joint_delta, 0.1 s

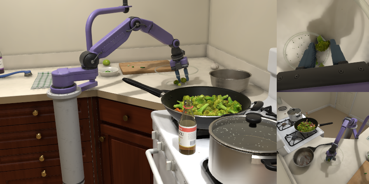R joints -53 -9 53 71 -7 43 136, 349 577 942, 19 18 -96, 91 34 24, 37. Camera 1167 -988 1463, -56 77 -32, 81 58 -3

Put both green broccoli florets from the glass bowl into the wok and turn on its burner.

R500500479498503523496498
